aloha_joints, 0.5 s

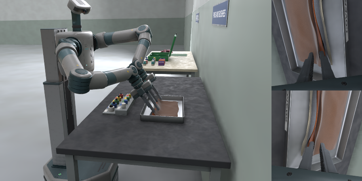R joints 64 58 -78 123 41 -74 -21, 627 -302 44, 57 0 -82, 82 0 57, 18. L joints 102 -5 -124 101 59 -66 30, 627 -102 43, 58 0 -82, -82 0 -58, 18. Torso joints 664. Base. Camera 749 -1608 534, -17 95 -28, 98 17 -1
[1.784, -0.086, -2.161, 1.762, 1.023, -1.158, 0.518, 0.14, 1.118, 1.021, -1.360, 2.154, 0.714, -1.294, -0.374, 0.14, 0.664, 0.000, 0.000, 0.000]

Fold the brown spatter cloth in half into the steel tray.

[1.813, -0.083, -2.142, 1.836, 1.029, -1.192, 0.568, 0.14, 1.124, 1.048, -1.353, 2.233, 0.717, -1.343, -0.346, 0.14, 0.664, 0.000, 0.000, 0.000]
